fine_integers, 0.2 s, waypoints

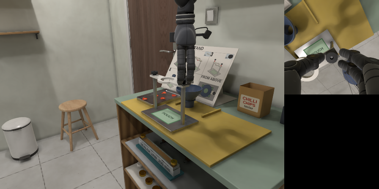R 838 -323 210, 0 1 -100, -85 -53 0, 32, tips 0 -28 177, 15 27 178, -15 27 178. Base. Camera 232 -606 386, 74 58 -34, 60 -80 -5
83845,-32283,21024,-27397,15252,56,3198,0,-2775,17657,1517,2679,17823,-1517,2667,17824,0,0,0

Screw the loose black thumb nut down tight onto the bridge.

83817,-32045,21035,-29811,9714,16,3207,0,-2784,17653,1517,2620,17809,-1517,2697,17830,-1,-5,1
